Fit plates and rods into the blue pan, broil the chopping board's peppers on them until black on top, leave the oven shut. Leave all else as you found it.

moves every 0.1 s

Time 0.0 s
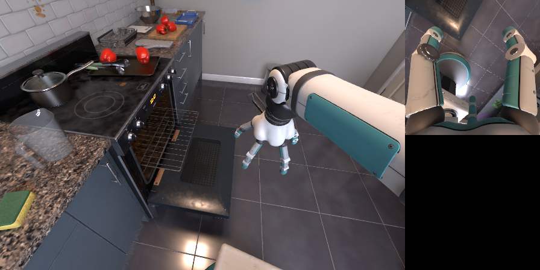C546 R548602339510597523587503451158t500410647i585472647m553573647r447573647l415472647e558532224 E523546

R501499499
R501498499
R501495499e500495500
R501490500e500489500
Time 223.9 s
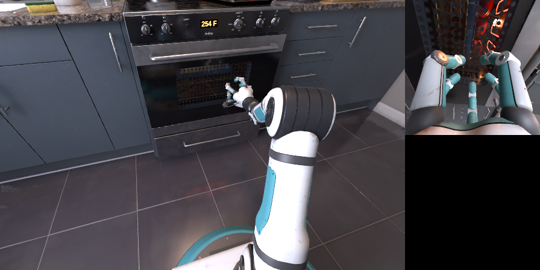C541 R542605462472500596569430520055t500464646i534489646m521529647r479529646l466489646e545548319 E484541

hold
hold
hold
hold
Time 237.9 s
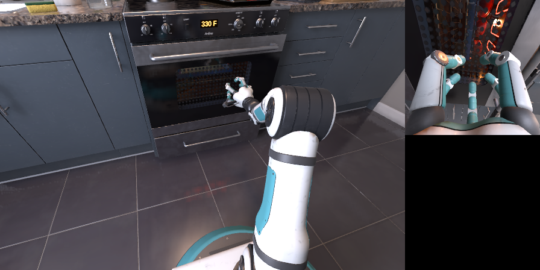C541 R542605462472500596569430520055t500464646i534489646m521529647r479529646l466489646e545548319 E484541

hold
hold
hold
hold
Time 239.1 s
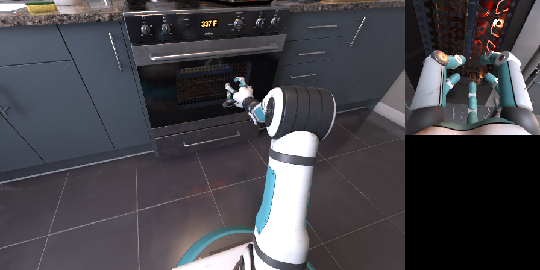C541 R542605462472500596569430520055t500464646i534489646m521529647r479529646l466489646e545548319 E484541

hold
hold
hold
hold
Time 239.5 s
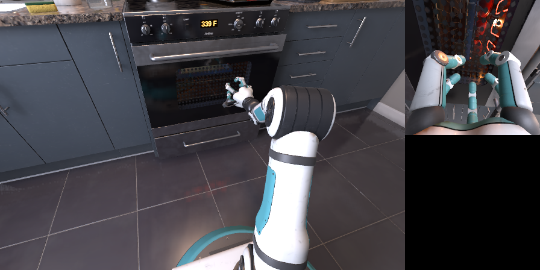C541 R542605462472500596569430520055t500464646i534489646m521529647r479529646l466489646e545548319 E484541

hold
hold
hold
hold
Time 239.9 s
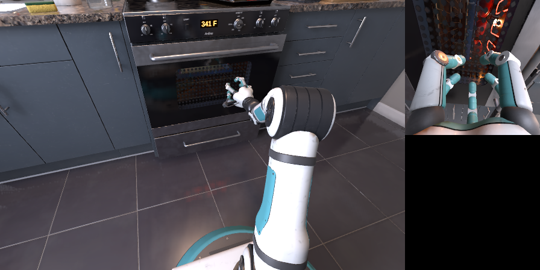C541 R542605462472500596569430520055t500464646i534489646m521529647r479529646l466489646e545548319 E484541

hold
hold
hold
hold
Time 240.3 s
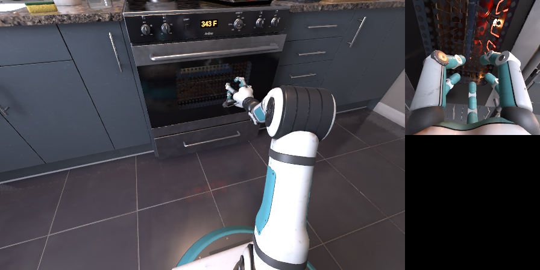C541 R542605462472500596569430520055t500464646i534489646m521529647r479529646l466489646e545548319 E484541

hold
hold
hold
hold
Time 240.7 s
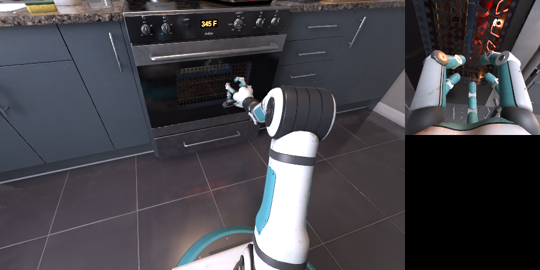C541 R542605462472500596569430520055t500464646i534489646m521529647r479529646l466489646e545548319 E484541

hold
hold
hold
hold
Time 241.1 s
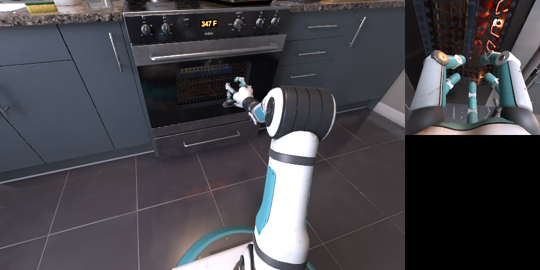C541 R542605462472500596569430520055t500464646i534489646m521529647r479529646l466489646e545548319 E484541

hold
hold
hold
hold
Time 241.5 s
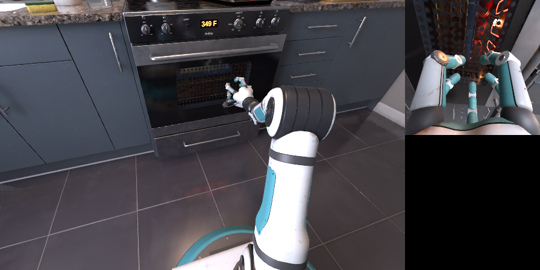C541 R542605462472500596569430520055t500464646i534489646m521529647r479529646l466489646e545548319 E484541

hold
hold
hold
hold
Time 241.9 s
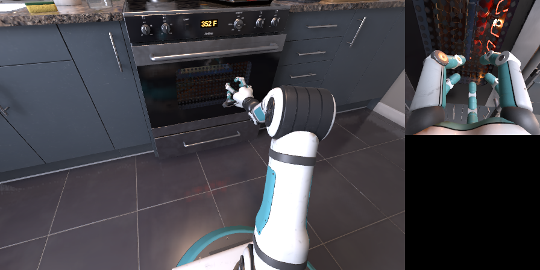C541 R542605462472500596569430520055t500464646i534489646m521529647r479529646l466489646e545548319 E484541

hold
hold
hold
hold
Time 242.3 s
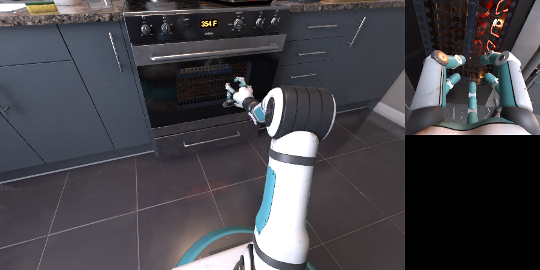C541 R542605462472500596569430520055t500464646i534489646m521529647r479529646l466489646e545548319 E484541

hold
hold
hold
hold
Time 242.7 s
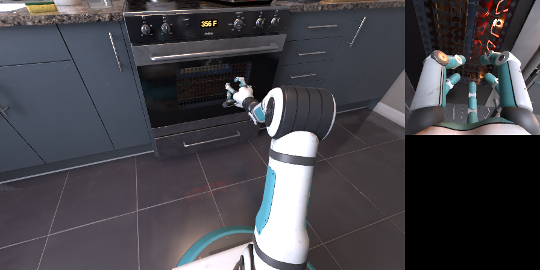C541 R542605462472500596569430520055t500464646i534489646m521529647r479529646l466489646e545548319 E484541

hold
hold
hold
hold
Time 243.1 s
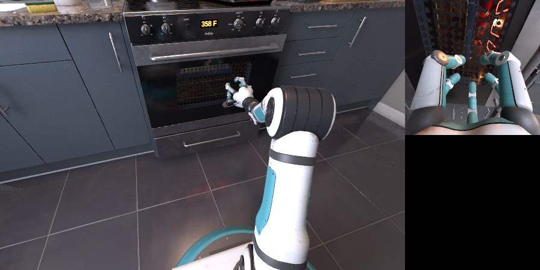C541 R542605462472500596569430520055t500464646i534489646m521529647r479529646l466489646e545548319 E484541

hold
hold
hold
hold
